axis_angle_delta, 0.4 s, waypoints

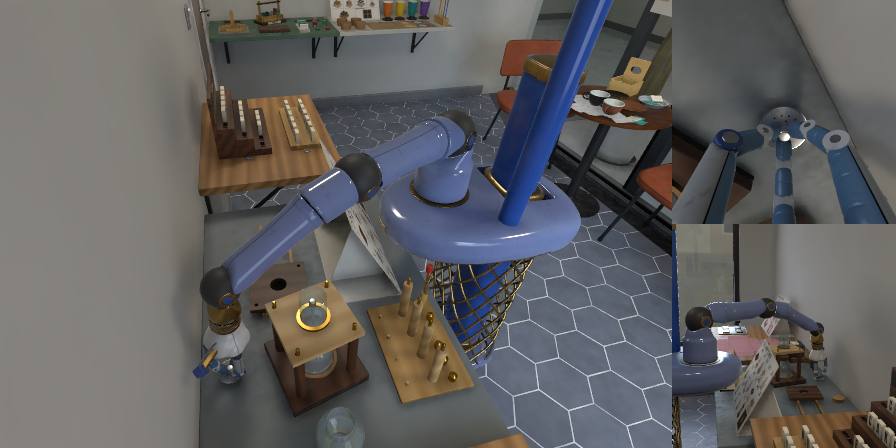R 647 304 27, 9 4 -99, 50 -87 1, 8, tips 0 -12 146, 11 7 147, -10 6 146. Base. Camera 522 784 815, -17 -75 -64, -98 20 2

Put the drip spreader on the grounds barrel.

position: -0.3 0.0 7.8; rotation: 0.51 -0.86 -0.01 0.5; gripper: 0.0; thumb: 0.0 0.7 -0.3; index: -0.8 -0.6 -0.5; middle: 0.7 -0.4 -0.4
